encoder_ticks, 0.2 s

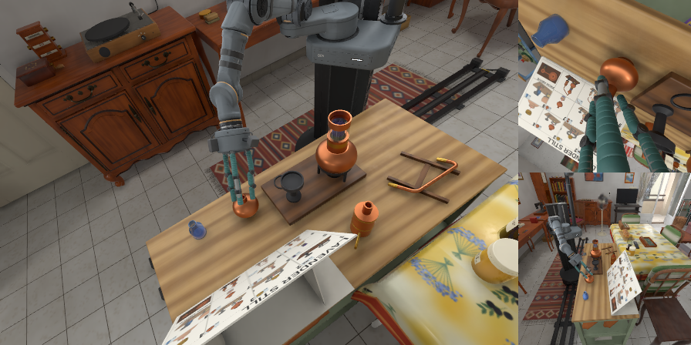R joints 59 -58 58 82 84 25 -30, 762 -41 88, 61 36 -71, -62 -34 -71, 50. Torso joints 694. Base. Camera 1034 282 722, -46 -40 -79, -47 87 -16
2721,1393,2712,2975,3008,2337,1704,50,694,0,0,2048

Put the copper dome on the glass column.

2725,1388,2716,2972,3016,2334,1699,50,694,0,0,2048
